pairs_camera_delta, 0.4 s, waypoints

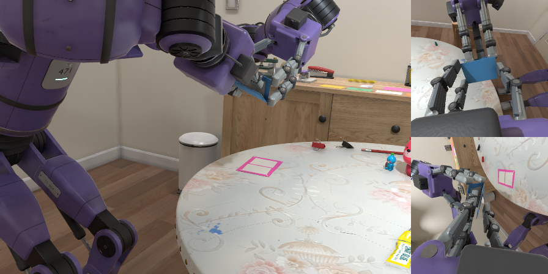R 57 -98 705, 33 16 93, -51 86 3, 18. L 95 -112 746, -60 64 -47, -80 -48 36, 75. Camera 1061, 3 -96 -27

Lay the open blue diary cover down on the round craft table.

R: position x=+0 y=+0 z=+0 grip=-18 | L: position x=+0 y=+0 z=+0 grip=-8
